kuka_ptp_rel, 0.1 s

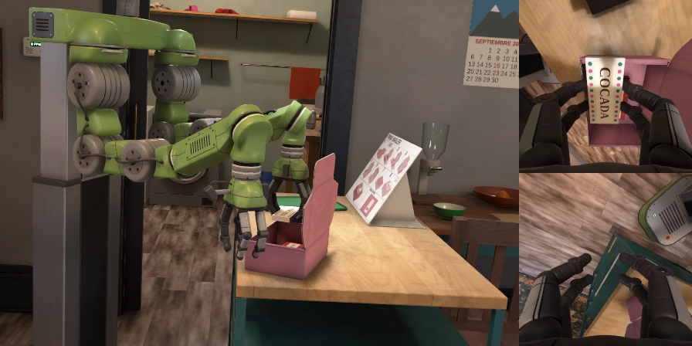R joints 17 4 78 36 73 -162 -84, 533 -331 975, 0 0 -100, -77 64 1, 39, tips 18 -28 146, 18 28 147, -18 28 147, -18 -28 147. L joints -18 -6 94 25 59 -147 -103, 507 59 965, 0 0 -100, 100 -1 0, 44, tips 18 29 147, 18 -31 147, -18 -31 147, -18 29 146. Torso joints 689. Base. Camera 976 -1470 1364, -34 92 -18, 93 35 6

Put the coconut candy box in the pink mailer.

R: GRIP(39.5)
L: PTP_REL {A1 -1.55, A2 4.18, A3 -4.12, A4 -0.94, A5 -1.44, A6 1.86, A7 0.11}
L: GRIP(29.2)
